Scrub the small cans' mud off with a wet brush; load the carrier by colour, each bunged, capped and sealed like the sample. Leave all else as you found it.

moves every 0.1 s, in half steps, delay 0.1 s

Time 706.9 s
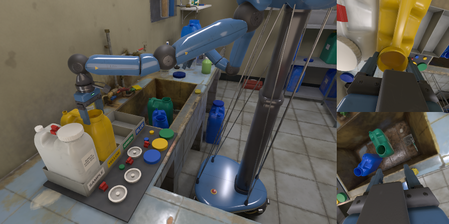C532 R534621607467593512560511579060e611607562 L422608413501600499536500593078e499550434

hold
L500498500
L500486500
L502470501
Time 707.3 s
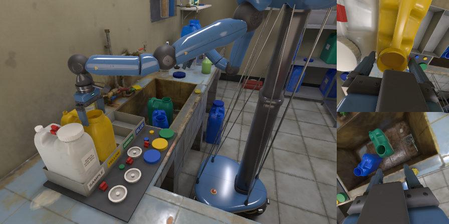C532 R534621607467593512560511579060e611607562 L422608413502600499536501593094e499550434

L500446503
L500432510502502501500
L499436532501506506500
L504458557500510510500
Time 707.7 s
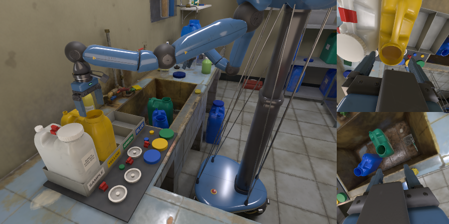C532 R534621607467593512560511579060e611607562 L422596415500600499537501593094e498549434

L509496583499514514500
L515528602498516516500
L522550607499512512500
L530558603500506510500
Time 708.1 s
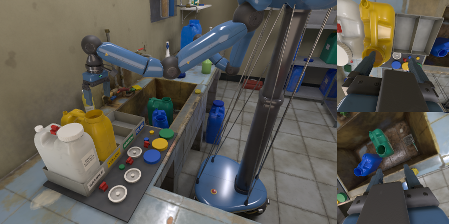C532 R534621607467593512560511579060e611607562 L424597434489599499546506589094e504564443

L535564599501498508500
L539566597501494506500
L541568594502492504500
L542568592504490505500
